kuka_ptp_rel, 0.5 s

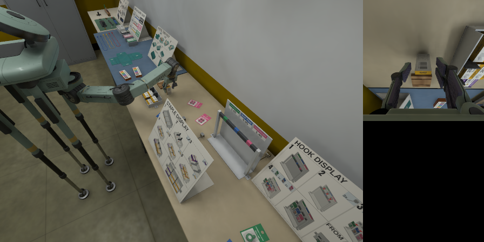R joints 43 100 -87 73 -63 89 111, 821 16 62, -6 32 -94, -98 -18 0, 58. Torso joints 619. Base. Camera 575 -1040 847, 21 65 -73, 95 -32 -2

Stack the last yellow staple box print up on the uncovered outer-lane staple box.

PTP_REL {A1 -14.27, A2 11.61, A3 -15.37, A4 6.66, A5 -16.71, A6 5.72, A7 15.67}
